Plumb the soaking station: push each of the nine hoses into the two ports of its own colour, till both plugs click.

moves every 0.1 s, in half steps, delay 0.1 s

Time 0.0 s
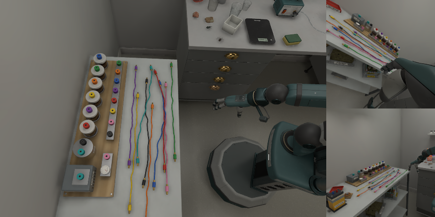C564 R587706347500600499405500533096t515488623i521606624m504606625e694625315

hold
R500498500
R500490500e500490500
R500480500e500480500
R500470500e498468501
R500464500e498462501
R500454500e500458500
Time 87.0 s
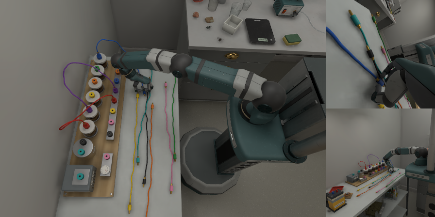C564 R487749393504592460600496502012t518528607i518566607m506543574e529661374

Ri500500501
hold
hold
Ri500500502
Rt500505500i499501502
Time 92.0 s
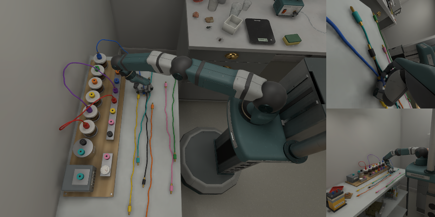C564 R487750392504592461600496502002t518536604i518563604m506544572e529664373

Ri502488497m500500497
Rm500500497
Rm500500497
Ri502487496m500500497
R500510502
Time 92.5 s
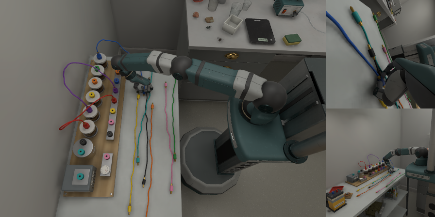C564 R487749392504592461600496502001t519537605i518563604m506544567e529664374

R496494502m500500497
R492470503498498504500
R487436506500494516500t500513492i502486494m500501498
R485410508504488532500
R481402506505482546500
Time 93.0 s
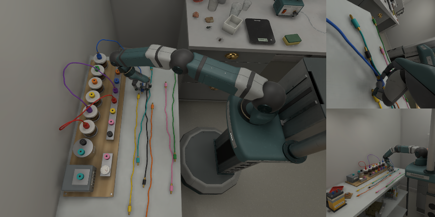C564 R484741392499592461600504506002t519536606i518561606m506544564e528654374

R478408505508476553500
R474414505511474555500
R475418507512472553500
R471420508516470552500
R467422508518470552500
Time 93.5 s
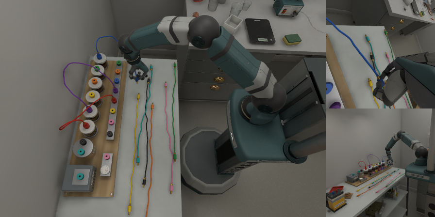C564 R477718395464587465584546529002t519536606i518561606m506545563e538612370

R463422510522470550500
R461424511524470549500
R459426513528470547500
R457428513530470547500
R453430514532472545500
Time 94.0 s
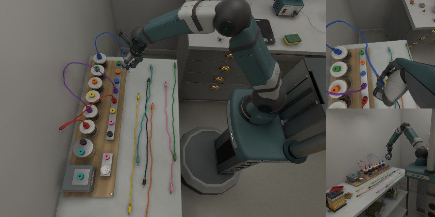C564 R466697398438572468545566560002t519536606i518561606m506545563e552592363

R449432514536472544500
R442444517538474544500
R438462518539476544500
R448510516541478541500
R465556512543480541500
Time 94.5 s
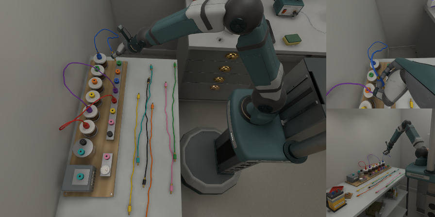C564 R451683402421554471503551586002t519536606i518561607m506545563e557588360

R483588506545482539500
R494596503547484539500
R500610502545488537500
R502622502538492532500
R502620502522496519500
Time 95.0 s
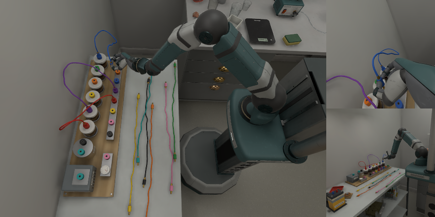C564 R447705403410537477479509597002t519536606i518561607m506545563e542606367

R502606502509500509500
R504578500
R504556500
R502532500500500500500
R500512502
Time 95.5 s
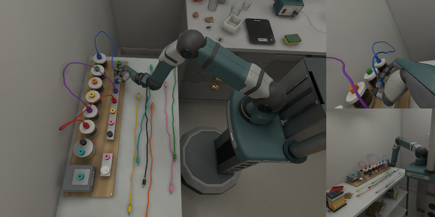C564 R447726403408532479478501597002t519536606i518561607m506545563e532629372

hold
hold
hold
hold
R500506502509498495500
R500512504519496492500
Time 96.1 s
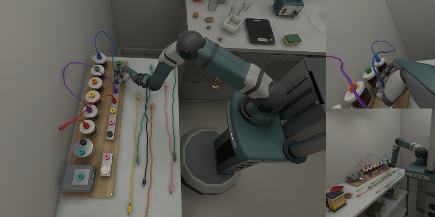C564 R447727403408533479478500597002t519536606i518561607m506545563e532630373

R500516502515496494500
R500516500
R500516500
R500516500
hold
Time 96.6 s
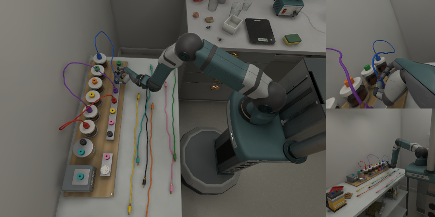C564 R447731404410538480475493597002t519536606i518561607m506545563e531634373

hold
hold
R502510498
R503516496
R503522494
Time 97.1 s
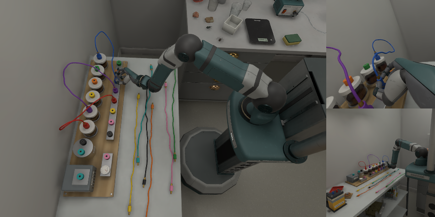C564 R447733404410538480475493597002t519536606i518561607m506545563e531635374

R502526496
R502526496500500498500
R502522496
hold
R503518496
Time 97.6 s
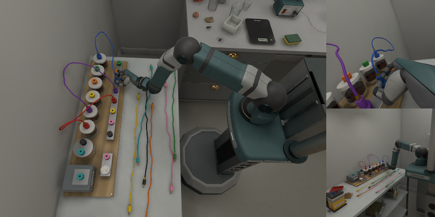C564 R447736403410538480475492597001t520538605i518562607m506545563e530638374

hold
hold
hold
hold
R502506498t500508496i502491496
R500498500t500501499i500498499
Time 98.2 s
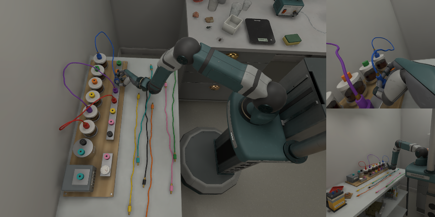C564 R447736403410538480475492596001t520538605i518562607m506545563e530639374

R500496500t500498500i500502500
R502496500t500496502i499504500
R514496498t499492501i499507500m500500502
R532492496500502500500t498491502i499507500m500499505
R551488492t498492501i500503500m500498507
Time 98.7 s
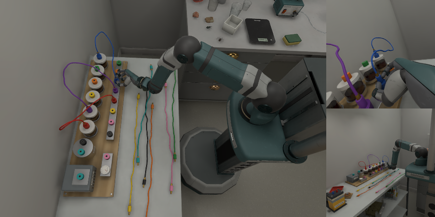C564 R449735403410538480475493597009t520532606i517568607m506544564e530637374

R565484484502502500500m500499507
R575484473507500495500t499498499i500498500m500500505
R577484467516496486500t499499499m500501504
R559488473527490477500
R536494482536484467500
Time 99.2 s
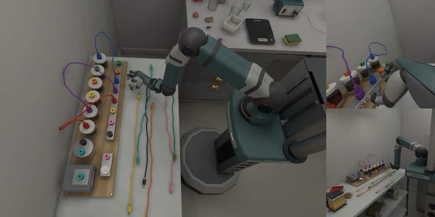C564 R467731398413546482474487596015t517526606i517568607m506543573e533628374

R520498485542480463500
R516498486544478463500
R516500486542478465500
R514502486540476465500
R512504486540474465500
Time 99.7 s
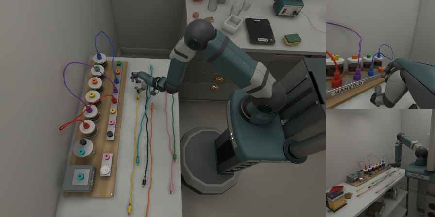C564 R474732394435576492450466579016t517525606i517568607m506544574e536618372

R510506487540472465500
R508508487540470465500
R505508487538470467500
R503508488538468467500
R501508490538466467500
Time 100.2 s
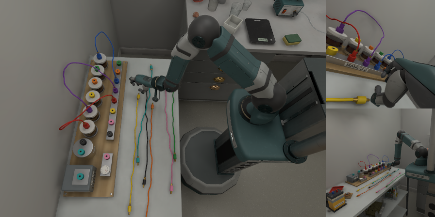C564 R477735392461592509421462549016t517525606i517568607m506544574e538612369

R501508490536466467500
R501508490535466470500
R501508490535464470500
R499508490537462471500
R499508492535460472500
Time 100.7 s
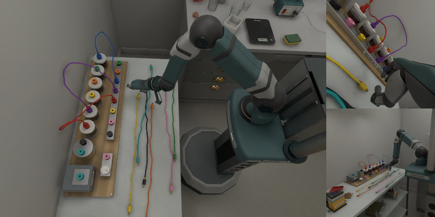C564 R478737390481593531403477510016t517525606i517568607m506544574e539609366

R499510490533462472500
R498516486524470479500
R498522484515478488500
R499516488507488495500
hold
